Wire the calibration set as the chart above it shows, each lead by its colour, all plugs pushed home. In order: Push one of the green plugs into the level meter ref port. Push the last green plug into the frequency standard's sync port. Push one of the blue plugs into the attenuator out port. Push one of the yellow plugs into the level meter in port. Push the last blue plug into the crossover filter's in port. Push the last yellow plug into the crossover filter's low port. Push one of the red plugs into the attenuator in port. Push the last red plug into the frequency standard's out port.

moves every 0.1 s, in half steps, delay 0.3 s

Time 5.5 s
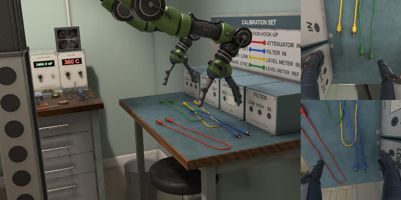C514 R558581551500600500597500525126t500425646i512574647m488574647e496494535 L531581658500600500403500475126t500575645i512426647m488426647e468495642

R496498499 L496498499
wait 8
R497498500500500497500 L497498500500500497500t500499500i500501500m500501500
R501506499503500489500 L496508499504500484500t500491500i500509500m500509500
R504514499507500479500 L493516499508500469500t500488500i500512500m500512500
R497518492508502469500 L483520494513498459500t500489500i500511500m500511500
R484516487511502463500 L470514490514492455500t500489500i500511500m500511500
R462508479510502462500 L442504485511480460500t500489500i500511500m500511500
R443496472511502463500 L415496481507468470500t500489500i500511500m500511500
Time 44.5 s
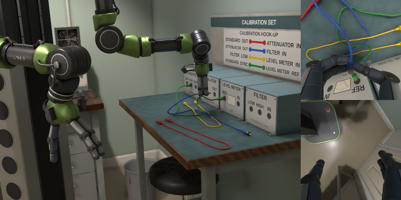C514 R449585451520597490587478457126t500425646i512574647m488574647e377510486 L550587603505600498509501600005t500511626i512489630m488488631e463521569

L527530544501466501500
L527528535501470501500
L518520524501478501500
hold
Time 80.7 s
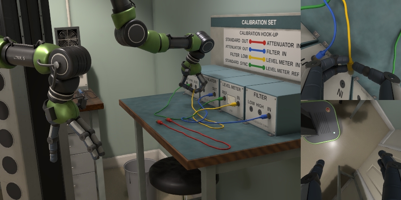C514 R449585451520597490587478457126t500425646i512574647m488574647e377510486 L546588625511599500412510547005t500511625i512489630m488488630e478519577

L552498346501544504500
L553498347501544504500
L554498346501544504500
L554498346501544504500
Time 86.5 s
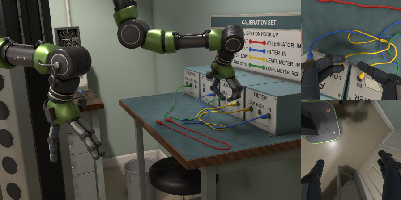C514 R449585451520597490587478457126t500425646i512574647m488574647e377510486 L564582557519598497439514578026t500522630i512479631m488479631e477519564

L427502529487450487500
L428502527489448489500
L431502527487448490500
L431502527489448492500
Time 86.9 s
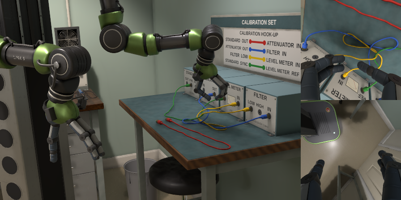C514 R449585451520597490587478457126t500425646i512574647m488574647e377510486 L553582561530595496424527559026t500523630i512479631m488479631e463521568

L432502526489448494500
L432502526490448496500
L435502526490446499500
L436504524489448500500
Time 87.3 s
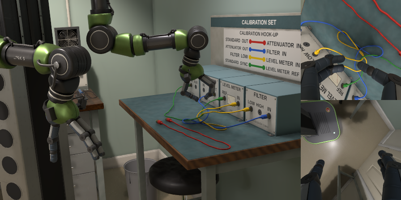C514 R449585451520597490587478457126t500425646i512574647m488574647e377510486 L541583566536593499412535531026t500523630i512479631m488479631e451521569

L439508524490448501500
L442514521490450504500
L449518520492452506500
L453524519492454509500
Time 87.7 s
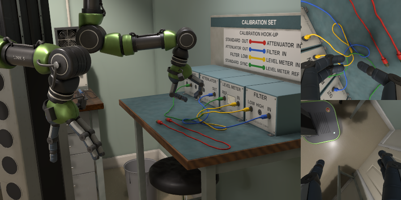C514 R449585451520597490587478457126t500425646i512574647m488574647e377510486 L533583570536593504407536507026t500523630i512479631m488479631e442520569

L458528517493456510500
L459530516493456513500
L460532517494458514500
L460532517493458516500
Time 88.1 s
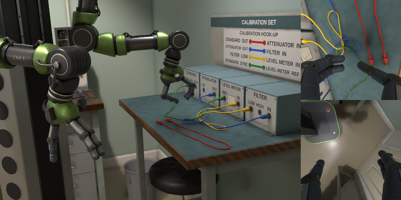C514 R449585451520597490587478457126t500425646i512574647m488574647e377510486 L525586574532594508407533482026t500523630i512479631m488479631e438519567

L462534516493460516500
L466530514494464514500
L472526511496470513500
L480516509
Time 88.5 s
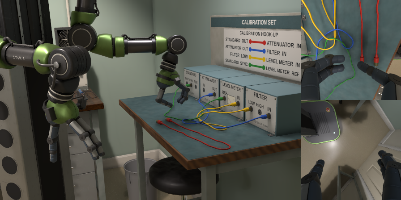C514 R449585451520597490587478457126t500425646i512574647m488574647e377510486 L519591576523597511412525461026t500523630i512479631m488479631e438519565

hold
hold
hold
hold
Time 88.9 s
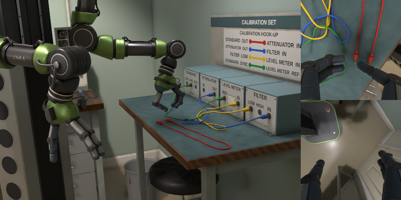C514 R449585451520597490587478457126t500425646i512574647m488574647e377510486 L515595578515598512418519447026t500523630i512479631m488479631e438519564

L497518497497494506500t500496500i500504500m500504500
L496538496493490513500t500496498i500503499m500503499
L497556497490490518500t500497500i500503500m500503500
L499564499490492521500t500495498i500503499m500503499
L501560499492496520500t500491495i500507497m500506497
